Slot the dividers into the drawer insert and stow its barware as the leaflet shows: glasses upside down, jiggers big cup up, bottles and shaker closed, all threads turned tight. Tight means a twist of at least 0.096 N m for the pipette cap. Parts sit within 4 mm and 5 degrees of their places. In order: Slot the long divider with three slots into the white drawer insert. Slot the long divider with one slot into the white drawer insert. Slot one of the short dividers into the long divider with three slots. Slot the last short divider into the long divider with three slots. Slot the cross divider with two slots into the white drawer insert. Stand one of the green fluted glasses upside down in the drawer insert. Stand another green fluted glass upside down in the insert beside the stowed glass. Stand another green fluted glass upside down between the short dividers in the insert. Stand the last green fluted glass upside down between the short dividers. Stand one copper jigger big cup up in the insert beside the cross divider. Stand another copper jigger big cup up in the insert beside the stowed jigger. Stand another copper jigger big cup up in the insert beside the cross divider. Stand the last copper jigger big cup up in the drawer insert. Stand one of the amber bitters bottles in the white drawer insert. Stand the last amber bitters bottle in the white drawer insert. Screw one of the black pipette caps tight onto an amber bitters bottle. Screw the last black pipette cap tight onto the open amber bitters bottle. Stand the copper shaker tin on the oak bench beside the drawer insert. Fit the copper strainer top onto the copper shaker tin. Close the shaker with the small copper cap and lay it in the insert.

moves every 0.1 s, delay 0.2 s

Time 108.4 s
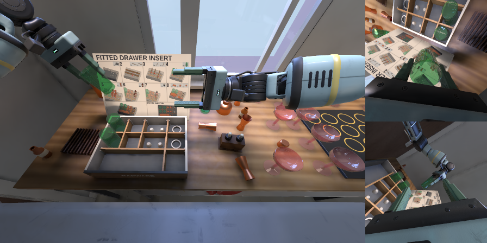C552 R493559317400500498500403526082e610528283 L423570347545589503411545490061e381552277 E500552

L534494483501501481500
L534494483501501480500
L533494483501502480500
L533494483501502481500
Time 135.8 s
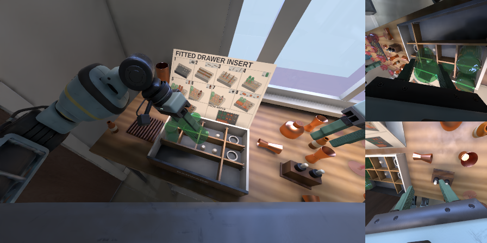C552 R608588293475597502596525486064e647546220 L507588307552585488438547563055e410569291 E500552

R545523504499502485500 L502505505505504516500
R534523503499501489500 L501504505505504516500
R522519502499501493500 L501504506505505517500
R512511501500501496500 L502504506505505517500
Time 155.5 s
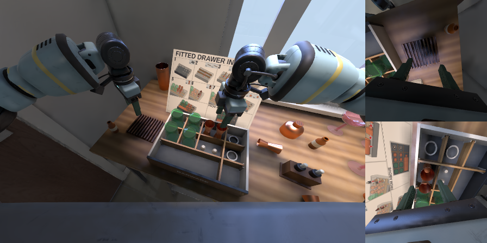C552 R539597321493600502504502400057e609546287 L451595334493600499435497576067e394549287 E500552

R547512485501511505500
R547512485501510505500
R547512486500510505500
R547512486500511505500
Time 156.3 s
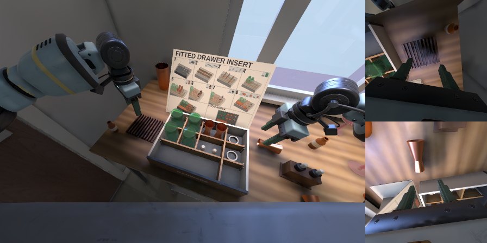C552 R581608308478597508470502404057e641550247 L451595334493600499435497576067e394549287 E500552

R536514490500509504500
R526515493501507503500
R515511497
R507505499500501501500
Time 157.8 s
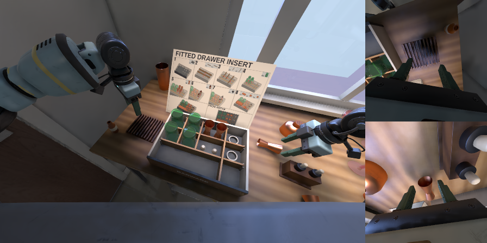C552 R600621304473596513456500410057e646550229 L451595334493600499435497576067e394549287 E500552

R497509501
R498506500
R499504500
hold
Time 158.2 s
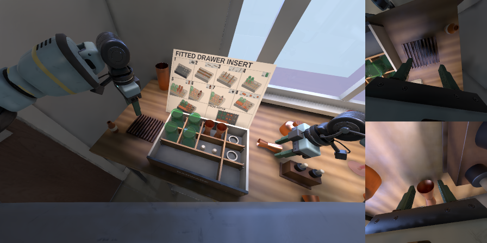C552 R599626304474596512456500410057e646551231 L451595334493600499435497576067e394549287 E500552

hold
R500500501500500500460
R500500501500500500460
R500500500500500500460
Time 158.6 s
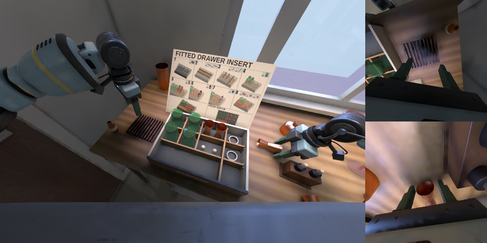C552 R598627304474596512456500410057e646551231 L451595334493600499435497576067e394549287 E500552

R500500500500500500490
R500500500501500500490
R500500500500500500490
R500500500500500500500
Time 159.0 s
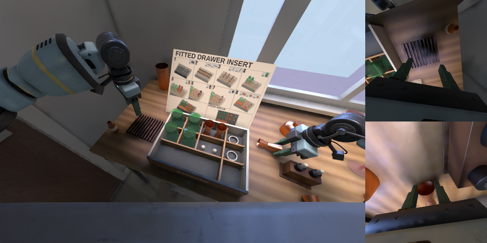C552 R598627304474596512456500410041e646552231 L451595334493600499435497576067e394549287 E500552

hold
hold
hold
hold
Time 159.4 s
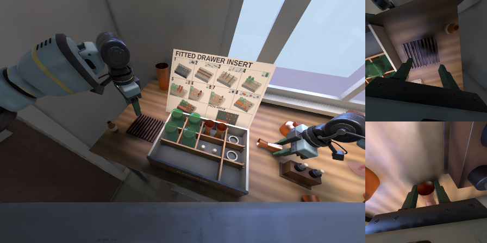C552 R598627305474596513456500410040e646551231 L451595334493600499435497576067e394549287 E500552

R499485499500500501500
R497469499499501502500
R491460499498504506500
R486460500496509511500
R490475500490525511500
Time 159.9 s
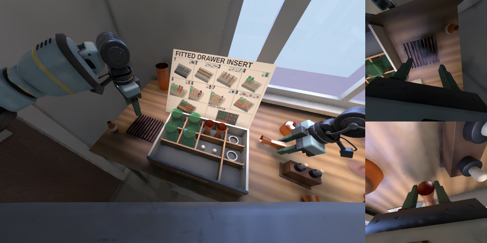C552 R597618304472595513455498411040e646550229 L451595334493600499435497576067e394549287 E500552

R497492500484541509500
R499500500481549507500
R500500500480550506500
R500500500481549507500
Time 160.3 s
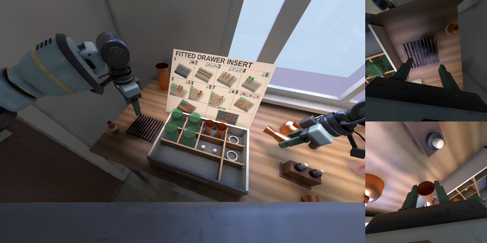C552 R594609304464592511417473451040e646549228 L451595334493600499435497576067e394549287 E500552

R500500500481550507500
R500500500481550506500
R500500500481549506500
R500500500481550507500
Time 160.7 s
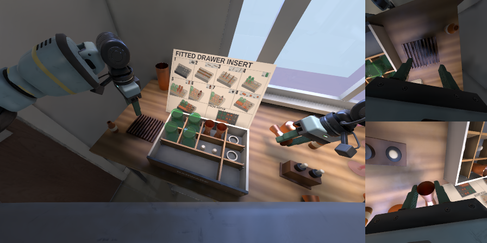C552 R594609304464592512410462521040e646549228 L451595334493600499435497576067e394549287 E500552

R499497500481548508500
R491482500486532510500
R482467500491516514500
R475463499494509516500
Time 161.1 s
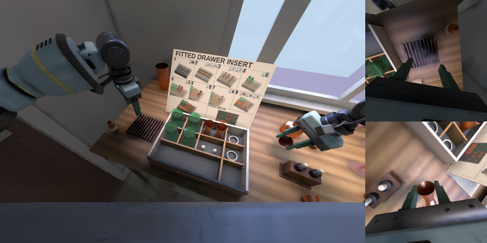C552 R593608304462592511452470582040e646549228 L451595334493600499435497576067e394549287 E500552

R472467499494507516500
R468473499494507516500
R464478499493507516500e500499507
R460485499493506516500e499498510 Le499499500
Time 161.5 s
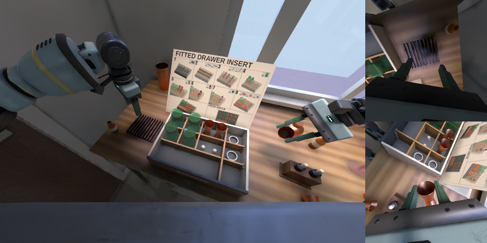C552 R582593304443582510472470591040e646548228 L451595334493600499435497576067e394549287 E500552

R457490500493506516500
R454494499492506516500
R453497499491506516500
R454500499491506516500
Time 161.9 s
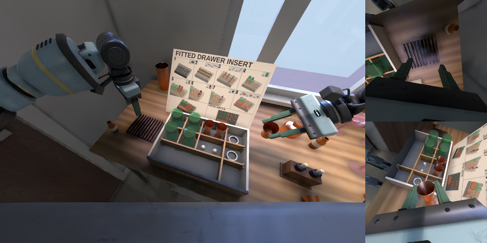C552 R561586303424565507490478597040e645548234 L451594334493600499435497576067e394548287 E500552

R455502499491505516500
R456507499491504515500
R460512499492504514500
R469517499493503512500
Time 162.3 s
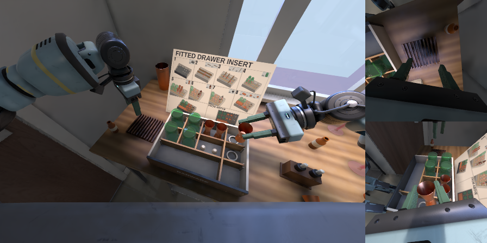C552 R544587303413549506500489599040e643551241 L451594334493600499435497576067e394548287 E500552

R480520499495502508500
R489515500497501504500e496508508
R495507500499500502500e498503504
Re499500502
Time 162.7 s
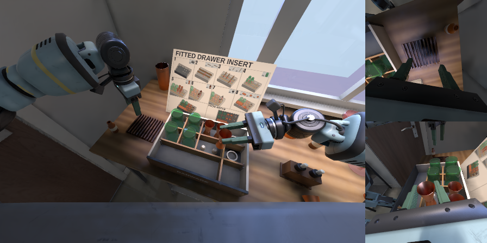C552 R531594302407535505505500600040e640558249 L451594334493600499435497576067e394548287 E500552

R500501500500500500500
L500500500
hold
hold
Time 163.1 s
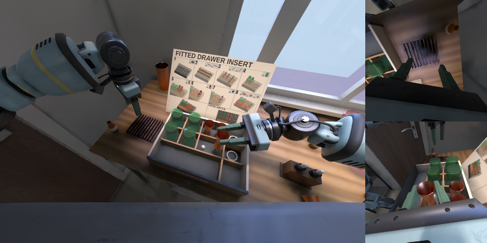C552 R531595302406534505506500600040e639559250 L451594334493600499435497576067e394548287 E500552

hold
R500511499501500501500
R499522499
R499523499
R500519500
R500516500
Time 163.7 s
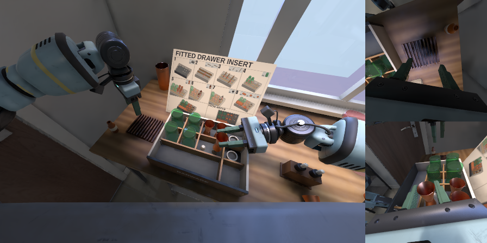C552 R530600302406533505505500600040e639561250 L451594334493600499435497576067e394548287 E500552

R500513501
R500509500
R500506500
hold
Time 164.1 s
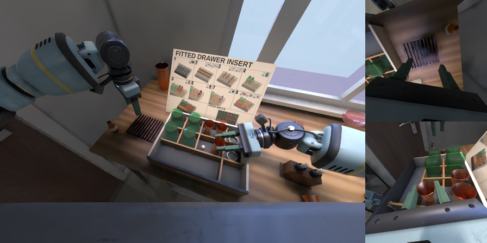C552 R530607302406533505506500600040e637565251 L451594334493600499435497576067e394548287 E500552

hold
R500502500500501500512
hold
hold
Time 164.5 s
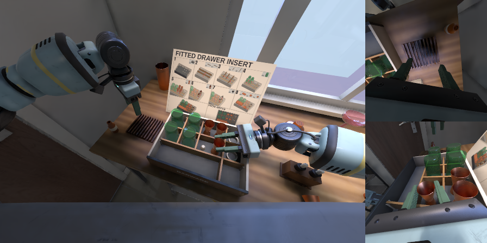C552 R530609302406533505505499600040e637565251 L451594334493600499435497576067e394548287 E500552

hold
R505493500
R514481499501499500500
R521476496503496498500
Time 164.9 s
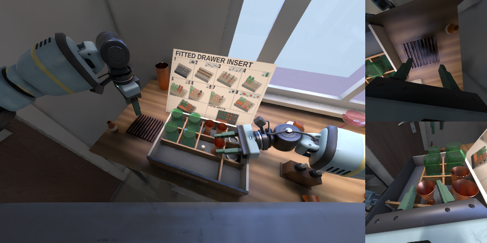C552 R530609302406533506506500600052e638565250 L451594334493600499435497576067e394548287 E500552

R524482489505491496500
R526490485508487495500
R528496484509485495500
R529500484509485495500
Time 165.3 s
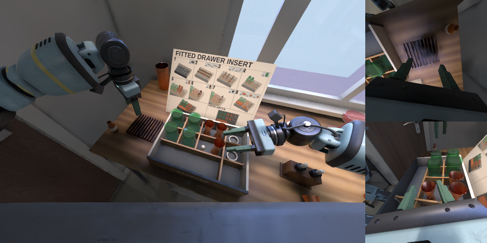C552 R540600299407537499497493600052e642559243 L451594334493600499435497576067e394548287 E500552

R529501484509485494500
R530502483509485494500
R530502483509485494500
R530502484509485494500
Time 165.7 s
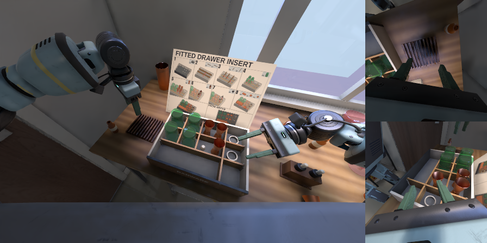C552 R551600293411544486476482595052e643556239 L451594334493600499435497576067e394548287 E500552

R530501485509486495500
R531502484509486495500
R531502484509485494500
R530502484508485494500
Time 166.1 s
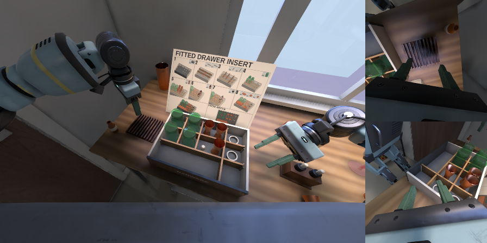C552 R565601285420554475454472584052e645553233 L451594334493600499435497576067e394548287 E500552

R530502484508485494500
R531502485509485494500
R531502485509486494500
R531502485509486494500
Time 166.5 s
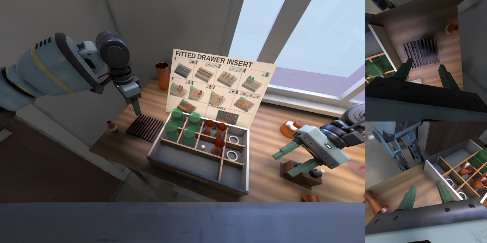C552 R580602278433566465432466565052e646549226 L451594334493600499435497576067e394548287 E500552

R531502485509485494500
R531502485509485494500
R530503486509486494500
R530506487509486494500
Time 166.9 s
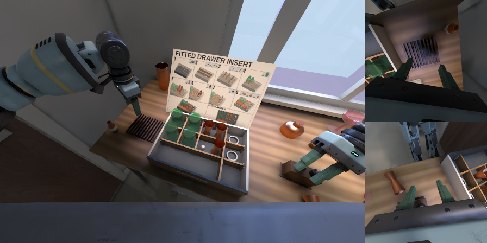C552 R593602272446575462418464545052e647546221 L451594334493600499435497576067e394548287 E500552

R530509487508485494500e500497484
R523516489507487495500
R510526493505492497500
R501525495502496499500
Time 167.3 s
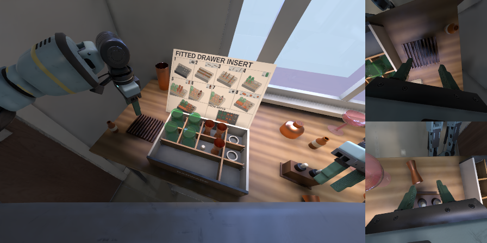C552 R606605266461584463408467521052e647543213 L451594334493600499435497576067e394548287 E500552

R499515498501498499500
R499507500
hold
hold
